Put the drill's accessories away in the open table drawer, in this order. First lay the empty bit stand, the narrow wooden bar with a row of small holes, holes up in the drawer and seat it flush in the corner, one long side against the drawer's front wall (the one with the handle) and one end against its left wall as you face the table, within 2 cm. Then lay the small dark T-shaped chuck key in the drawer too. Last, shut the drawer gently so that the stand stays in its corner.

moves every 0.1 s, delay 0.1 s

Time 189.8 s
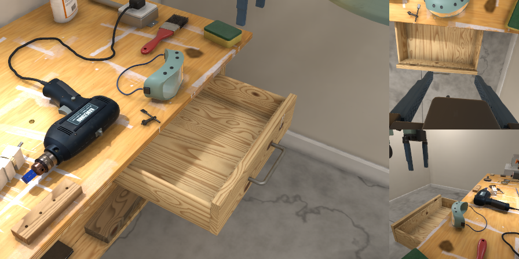C543 R531610456500600500553500585080e604563463

hold
R498501498500501500500
R495502495499503500471
R488505490498506499500
R481508484496510499500
R474510478495513499500
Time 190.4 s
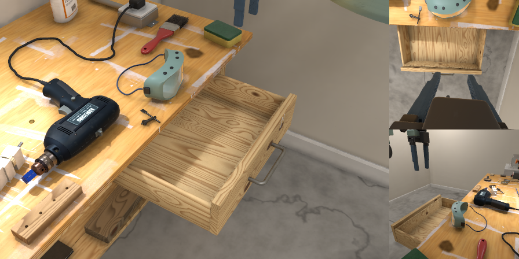C543 R527611453501600498559501581051e601563463

R469512473494515499500e470500498
R466514471494517499500e468500496
R466514470494518499500e468504496
R466513470493517499500e468506495
R465513471493517499500e469507494
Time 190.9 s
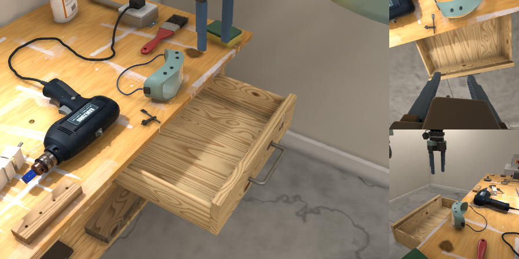C543 R511618440501599487579507561051e584564462

R465513471494517499500e470507492
R466513470494517499500e471508491
R466513470494518499500e472510491
R465514471494518500500e473509490
R465514471494517500500e474509488
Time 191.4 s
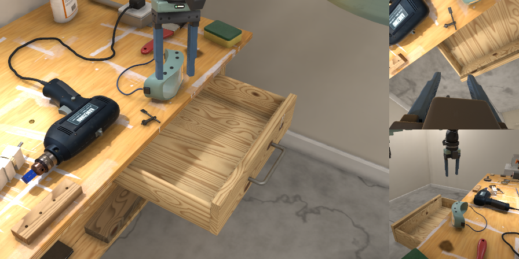C543 R492625423498597475595510531051e566569457

R465513471493517499500e474509486
R465513471493517499500
R464513472494517500500
R464513471494518500500
R465513471494518499500
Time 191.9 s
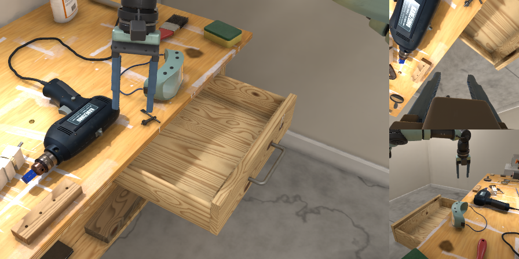C543 R470633406489593465599509494051e551574449

R464516471494517499500e476512478
R462519470494517499500e477513475
R461521470494517500500e476516473
R461523470494516500500e476519469
R465523472495514500500e479518468
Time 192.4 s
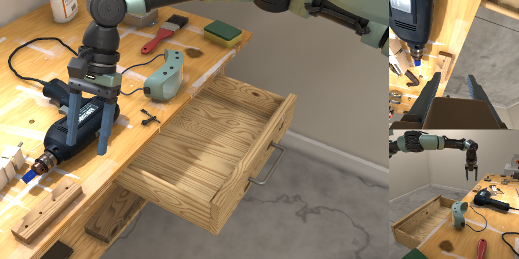C543 R450643389480589459592504462051e537582436

R470521476496511500500
R477516483497508500500
R485511489498506500500
R492505495
R497501499500501501500
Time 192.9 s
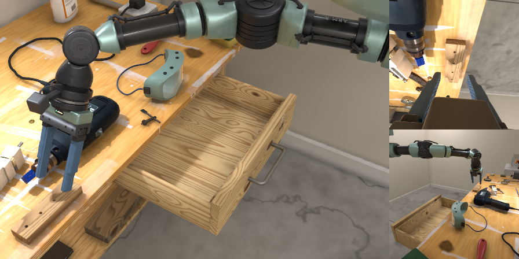C543 R437652379474587458584499446051e528591420

R499500500
hold
hold
R500503499
R500508499500500500503
R499515497
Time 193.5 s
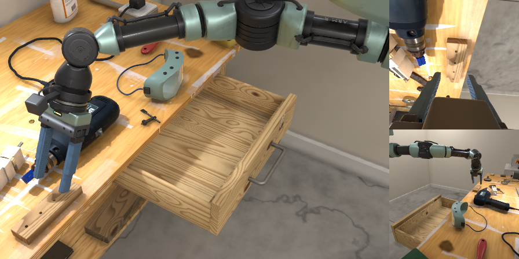C543 R437653379473587458584500446051e528592419

R497521496500499500500
R497522496
R498520497
R499515498
R499511499
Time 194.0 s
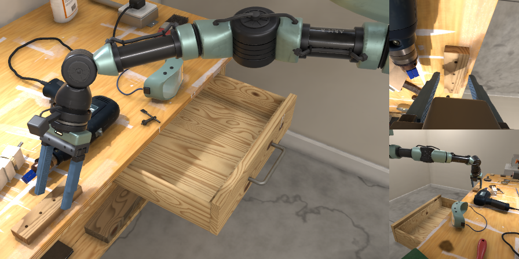C543 R436663377474587457585500447054e527598414

R499507499
hold
hold
R500499500500500500460
R500499500500500500460
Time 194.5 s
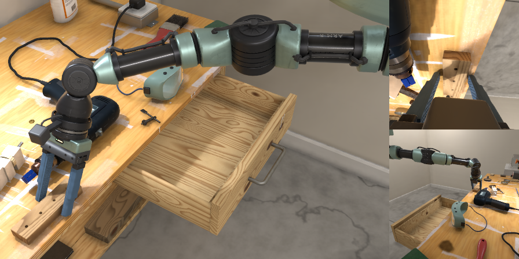C543 R435666377474587458585500447054e526600413

R500500500500500500460
R500500500500500500460
R500499500
R500493500
R500486501
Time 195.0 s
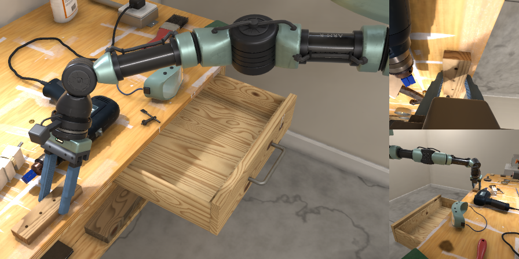C543 R435666377474587458585500447039e526600413

R504478504
R509474507e506479524
R516477515
R523486522
R531494529
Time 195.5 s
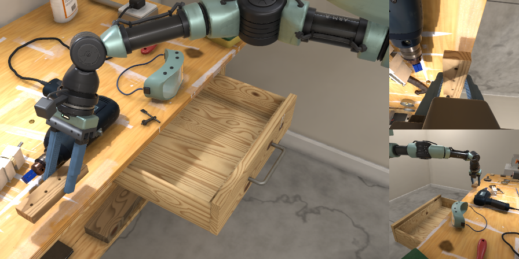C543 R441655382473587458585500447039e529592423

R536499533
R539501535e534490544
R539501535
R539503533
R540505532
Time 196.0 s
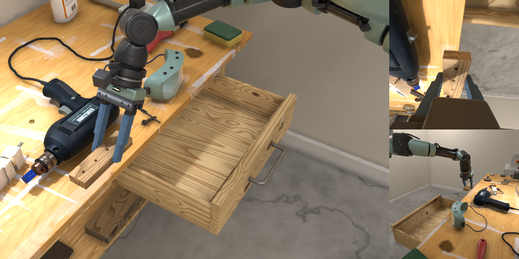C543 R461654400473587458585500447039e547586448

R542508528e538497527
R544512525e540496524
R544517520
R544520516
R545522513
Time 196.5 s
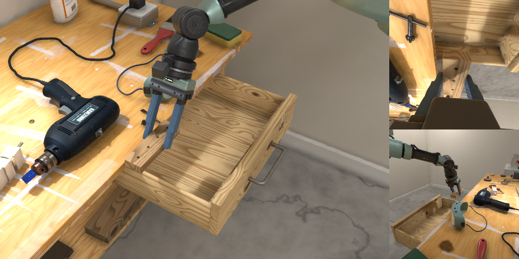C543 R485661413473587458585500447039e569585462

R544522511
R541522510
R536519509e530502506
R526513506
R515508504
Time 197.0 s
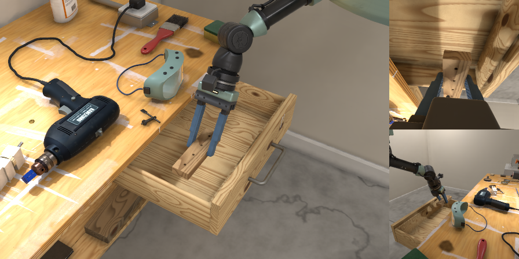C543 R507672419473586458585500447039e588588468

R507504502
hold
hold
R499500500
R499505499
R499512497
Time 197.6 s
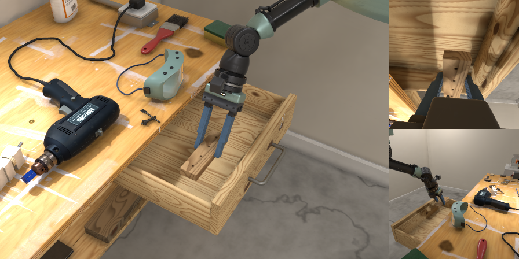C543 R509674420474587458585500447039e592589469

R498523495
R498531493
R498532492e488516498
R498529493e487514497
R498523495
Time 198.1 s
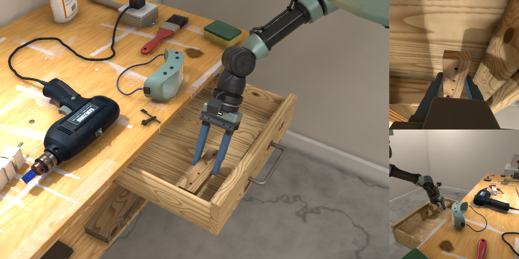C543 R508687417474587457585500447039e587596468

R498516496
R498511497
R498507497
R499504499
R500503500500500501510
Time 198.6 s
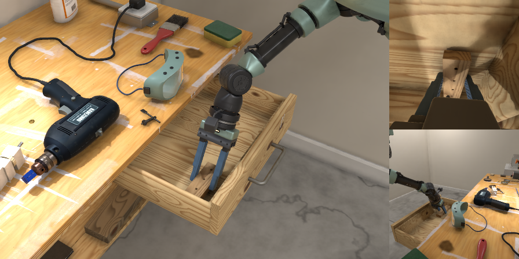C543 R507695414474587458585500447039e583601467

hold
R501500500500500500500
R500500500
R500499500
R500495500501500499500
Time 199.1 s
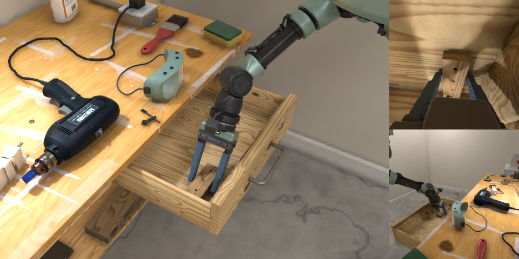C543 R507696414473586458585500447049e583602467

R500490500503500498500
R498486500504500497500
R495485501505500497460
R487490504507500496460
R481496506508500495460e472488491
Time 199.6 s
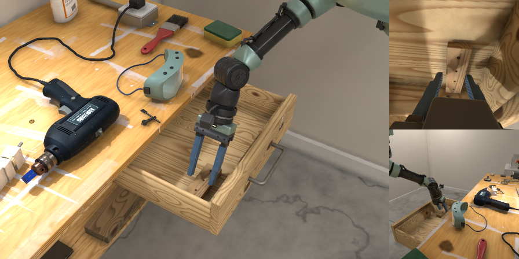C543 R505690415477590464585500447036e580595466

R480501506507500496471e471493490
R483505505506500496500e474497489
R491513503506500496500e478502490
R498517501506500497500e483504492
R505513497e491502496
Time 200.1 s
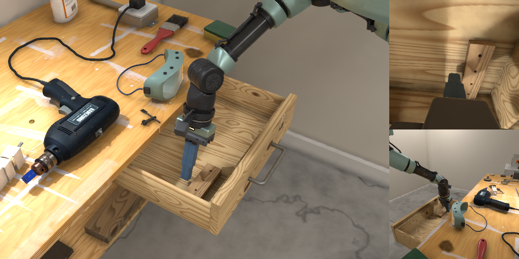C543 R497693417485596476585500447000e565592461

R510507494502500499500e498498499
R513503492e500496500
R514501491500500500500e502493501
R514500492e504493502
R513500492e504496502
